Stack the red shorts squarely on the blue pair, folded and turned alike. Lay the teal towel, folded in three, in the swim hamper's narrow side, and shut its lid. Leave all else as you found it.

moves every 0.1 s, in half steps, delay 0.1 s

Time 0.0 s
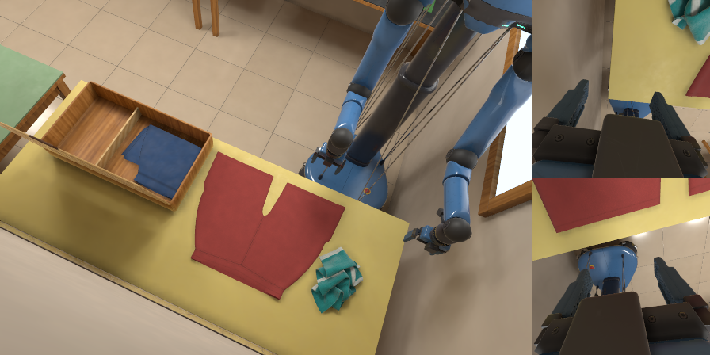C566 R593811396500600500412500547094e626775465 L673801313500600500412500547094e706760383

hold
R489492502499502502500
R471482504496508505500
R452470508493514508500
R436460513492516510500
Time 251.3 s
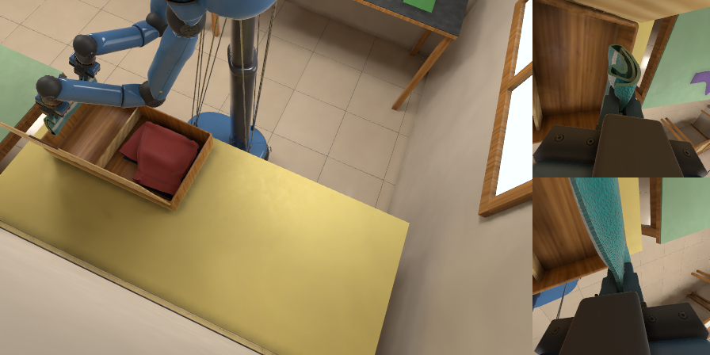C566 R346795480461591516416458535011e420765528 L327794434461591516416458535012e424766444

R485526495500504500500 L479528494500506500500
R490518498 L486520497499504502500
R496510501 L494510498
hold
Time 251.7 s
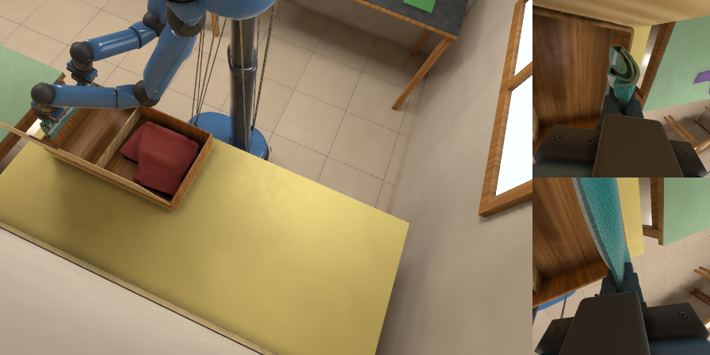C566 R343800478462591517417458537011e418763526 L322800433462591517417458538012e420764442

R502498501499502502500
R502498501
hold
hold
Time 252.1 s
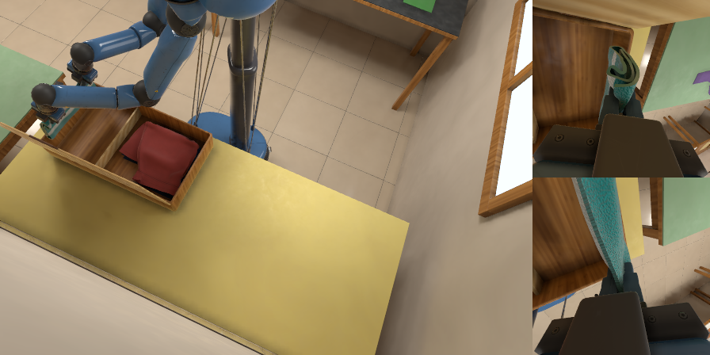C566 R343800478461591517418458538011e418763526 L322800433462591517417458538012e420764442

R499506502 L497506501
R497514501 L497514501
R495522502 L496522501
R495528502 L495528502
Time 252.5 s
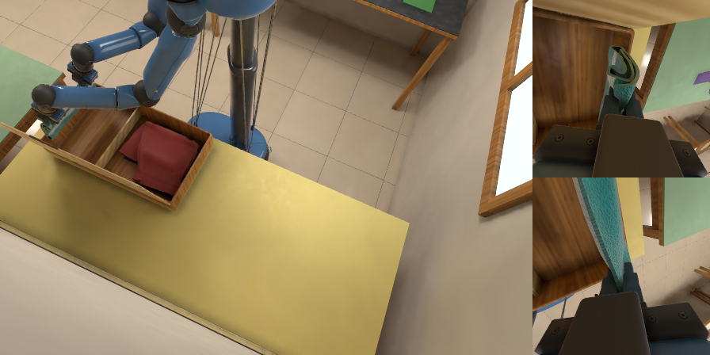C566 R342802478461591517418458538011e418764526 L322802433462591517417458538012e420764443

R495530502 L495530502
R496530501 L496530501
R497530501 L496530501
R497530501 L496530501
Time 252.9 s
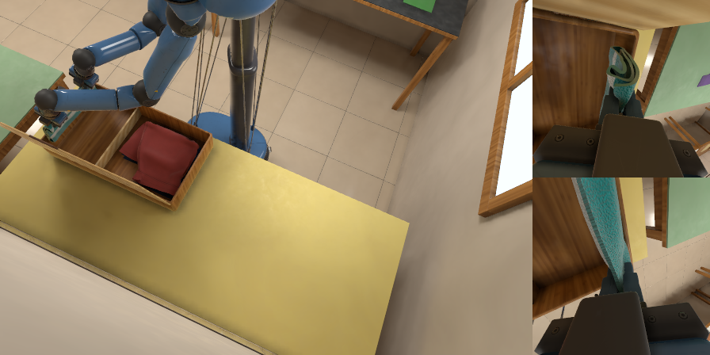C566 R341809479462591518418458538011e418764527 L320809433462591517417458538012e420764443

R497530501 L497528501
R497528501 L497528501
R497530501 L497530501
R499530504 L497530501
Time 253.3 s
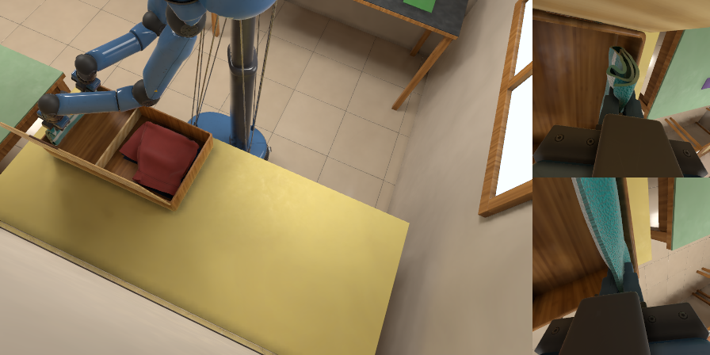C566 R340816479461591517418458538011e418764527 L319816434462591517417458538012e420764443

R499530504 L497530501
R499530502 L497530501
R500530500 L500528500
R500526500 L502526501
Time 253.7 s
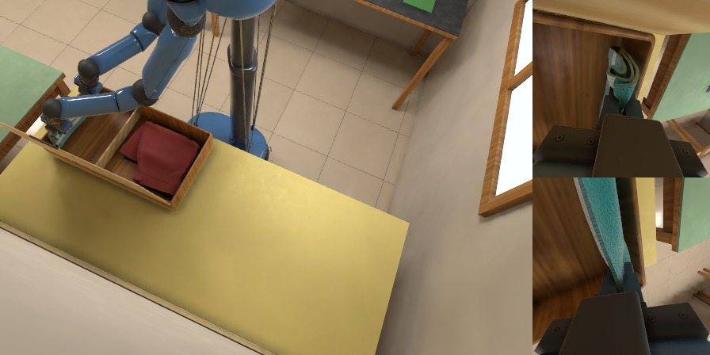C566 R340823479461591517418458538011e417764527 L319823434462591517417458538012e419763443

R500514500 L502516501
hold
hold
hold
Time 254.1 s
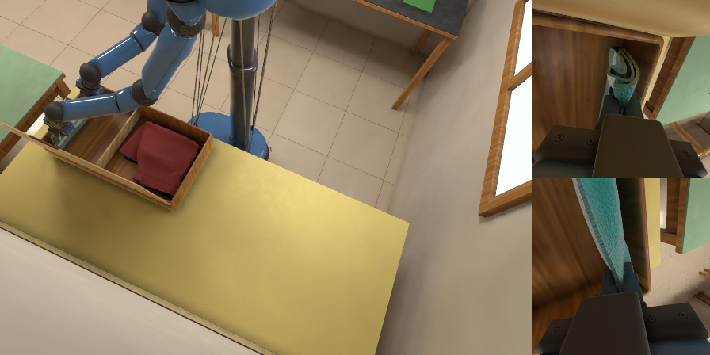C566 R340827479461591517418458538011e417763526 L319827434462591517417458538012e419763443

hold
hold
R502498501
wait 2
R506504500 L505504498
R511508498 L510508495
